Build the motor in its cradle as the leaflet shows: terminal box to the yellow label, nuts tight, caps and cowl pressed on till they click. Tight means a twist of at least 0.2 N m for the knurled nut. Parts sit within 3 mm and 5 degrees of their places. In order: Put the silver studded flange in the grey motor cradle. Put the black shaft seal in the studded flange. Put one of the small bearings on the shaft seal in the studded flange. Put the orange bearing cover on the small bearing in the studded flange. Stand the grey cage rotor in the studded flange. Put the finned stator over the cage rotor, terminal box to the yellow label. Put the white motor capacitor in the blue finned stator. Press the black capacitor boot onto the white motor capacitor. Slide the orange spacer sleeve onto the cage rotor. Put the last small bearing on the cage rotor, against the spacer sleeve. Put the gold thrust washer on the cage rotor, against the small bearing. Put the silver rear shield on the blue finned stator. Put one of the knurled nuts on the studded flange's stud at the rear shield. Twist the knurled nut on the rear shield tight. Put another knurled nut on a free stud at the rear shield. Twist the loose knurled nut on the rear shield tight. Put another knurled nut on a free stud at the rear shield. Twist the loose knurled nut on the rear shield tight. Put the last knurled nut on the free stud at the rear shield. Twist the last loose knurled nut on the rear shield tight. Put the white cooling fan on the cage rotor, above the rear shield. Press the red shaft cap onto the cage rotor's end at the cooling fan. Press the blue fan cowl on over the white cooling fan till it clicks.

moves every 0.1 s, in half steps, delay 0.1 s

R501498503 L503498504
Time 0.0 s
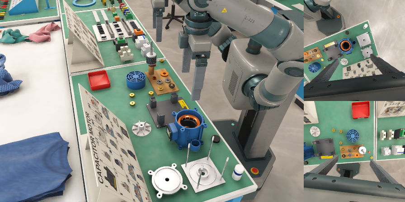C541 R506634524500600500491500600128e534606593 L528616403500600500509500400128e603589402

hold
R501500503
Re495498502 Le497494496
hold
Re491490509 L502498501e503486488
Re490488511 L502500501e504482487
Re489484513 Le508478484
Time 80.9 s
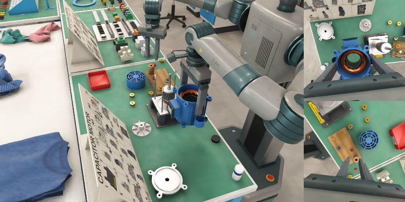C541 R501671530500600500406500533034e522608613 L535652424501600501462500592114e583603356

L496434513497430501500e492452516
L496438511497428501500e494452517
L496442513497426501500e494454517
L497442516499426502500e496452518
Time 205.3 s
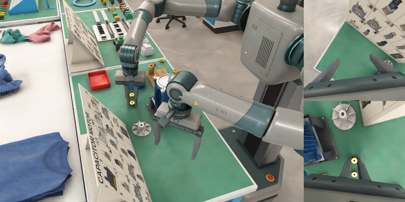C541 R477697472500600500400500507024e504607550 L519671384500600500411500545122e596608346

R509398497e507446498
R516372491500478500500e510434495
R524362485500436500500e511436491
R532368479500394500500e511446487
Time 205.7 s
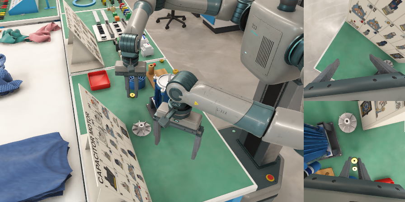C541 R478682471500600500400500502024e505599551 L519671384500600500411500545122e596608346

R538384475500368500500e510458482
R544400470500356500500e508468475
R547414465500352500500e508476471
R551424462500350500500e507480466
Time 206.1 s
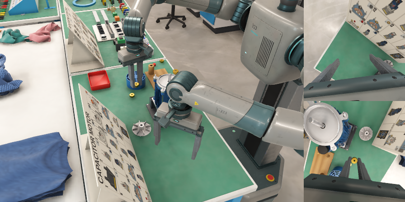C541 R484664467500600500421500438024e507591550 L519671384500600500411500545122e596608346

R556434460500350500500e506488464
R559442456500350500500e506492458
R564446454500348500500e505496453
R570450449500348500500e507496448
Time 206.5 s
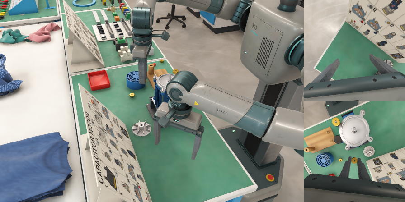C541 R492654460500600500491500400024e508588545 L519671384500600500411500545122e596608346

R575452445500348500500e509496442
R578458442500360500500e510498438
R579466440501378498500e513500437
R567484451501410498500
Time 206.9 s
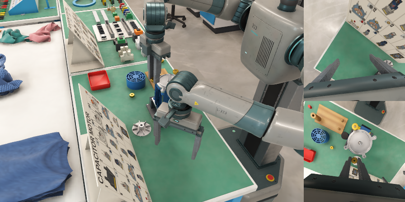C541 R503647451499600500565501424024e509586537 L519671384500600500411500545122e596608346

R549504466500446500500
R529516482
R513514494
R506508500
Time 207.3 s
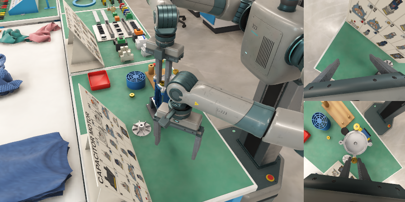C541 R511648445500600501585501447024e511587530 L519671384500600500411500545122e596608347

hold
hold
hold
hold
hold
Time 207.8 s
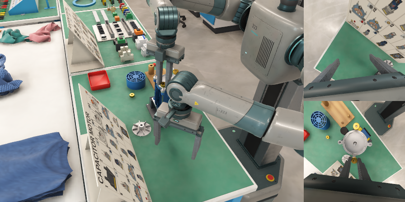C541 R511648445500600500585501447024e510588530 L519671384500600500411500545122e596608347

hold
hold
R501498504
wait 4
R501502504
R501506504
R501510504
R501512503
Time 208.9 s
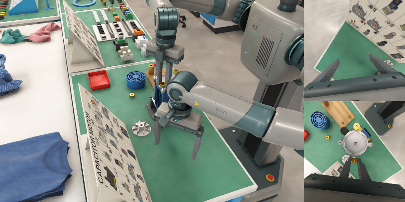C541 R511649445499600500585501447024e510588530 L519671384500600500411500545122e596608347

R501514503
R501514503
R501514503
R501514503
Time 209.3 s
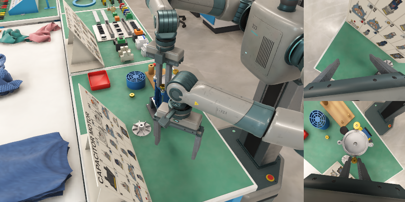C541 R511652445499600500585501447024e510590530 L519671384500600500411500545122e596608347

R501512503
hold
R501498503
hold
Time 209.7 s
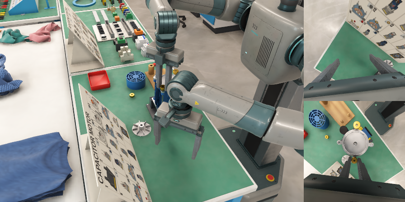C541 R511652445499600500585501447024e510590530 L520670384499600500411499545122e596608347

hold
hold
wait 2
R501498504498548499500
R501498504498594499500e502490501
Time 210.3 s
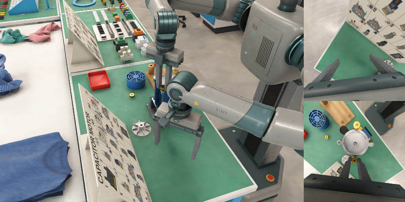C541 R511652445500600500585501447024e510590530 L519671384500600500411500545122e596608347

R501498504500634500500
R501498504500650500500e507476498
R501498503500656500500e509472497
R501498503500658500500
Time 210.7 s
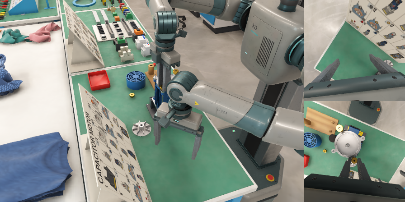C541 R511652445500600500542500409024e510588531 L519671384500600500411500545122e596608347

R501498503500658500500e511468497
R501498503500658500500
R501498503500658500500e514464496
R501498504500658500500
